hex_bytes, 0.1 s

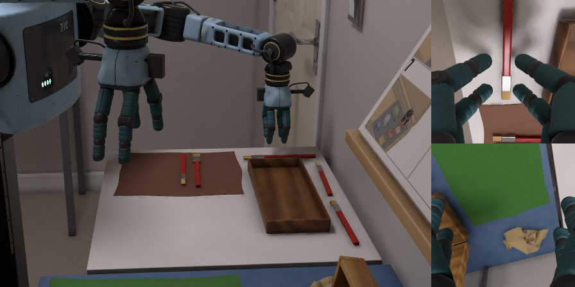R -119 355 912, 0 100 0, 27 0 96, 112, tips 19 -66 131, 19 66 131, -19 66 131, -19 -66 131. L 155 616 1599, 1 100 -1, 8 -1 -100, 22, tips 19 19 131, 19 -19 131, -19 -19 131, -19 19 131. Base. Camera 678, 0 37 93, 100 -1 0

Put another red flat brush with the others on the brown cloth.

800800800800800800000800800800800800800800800800800800800800801880800800800CD6800800800800800800800800800800800800800800800
